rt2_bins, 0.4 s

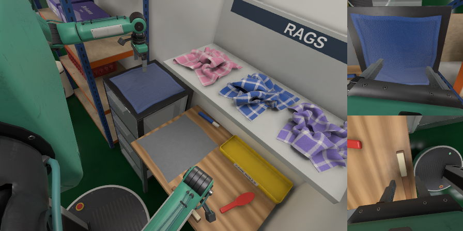R 391 -176 842, 0 -1 -100, -98 -19 0, 50. L 480 501 1017, 0 0 -100, 0 100 0, 110. Base. Camera 189 -287 1575, 38 53 -76, 87 -48 9

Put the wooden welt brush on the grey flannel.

0 128 129 110 129 129 128 161 128 128 128 128 128 128 0 128 128 128
